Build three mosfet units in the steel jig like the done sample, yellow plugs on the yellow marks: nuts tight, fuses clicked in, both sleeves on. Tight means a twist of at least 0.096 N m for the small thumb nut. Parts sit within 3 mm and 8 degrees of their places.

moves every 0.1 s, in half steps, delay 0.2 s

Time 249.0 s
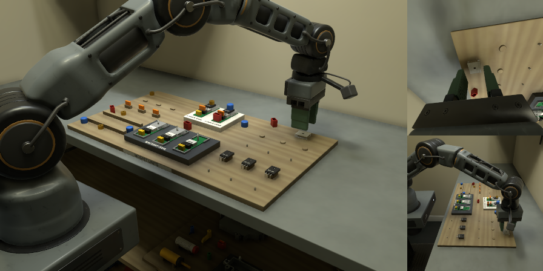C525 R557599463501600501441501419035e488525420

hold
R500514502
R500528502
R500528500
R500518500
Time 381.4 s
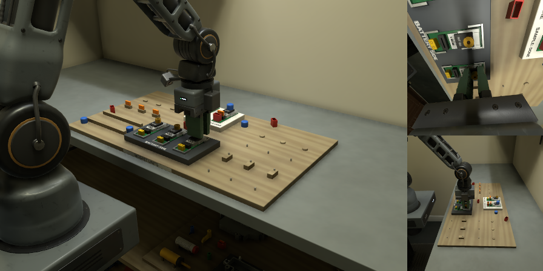C525 R496598449500600501575499567013e450492404

R500500502500616500500
R500500502500614500500
R500500502502616498500
R500502502502618498500
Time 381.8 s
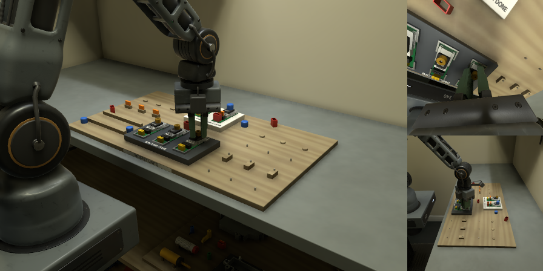C525 R496598449500600500599500484013e450492404

R500500502500616500500
R502500502500616500500
R502502500502616500500
R502502500502616500500
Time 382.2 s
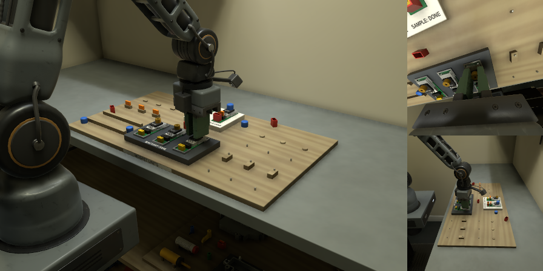C525 R495598450501600501550500413013e450492404

R502500500500616500500
R502500500500616500500
R502500500500616500500
R502500500500616500500
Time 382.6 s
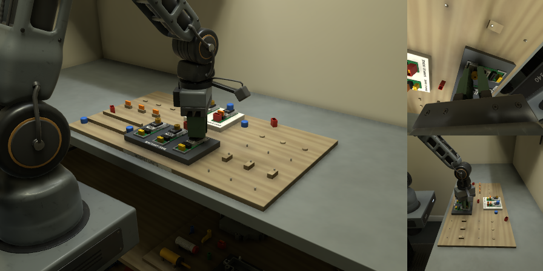C525 R495598450501600501464501407013e450492404

R502502500500616500500
R502502500500616500500
R502500500500616500500
R500500500500612498500
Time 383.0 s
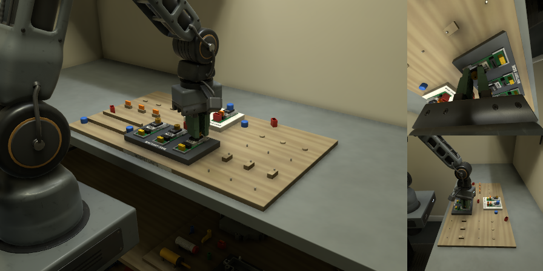C525 R496598450500600501405501469013e450492404

R500500498500596498500
R500502498500572500500
R500502500500540500500
hold
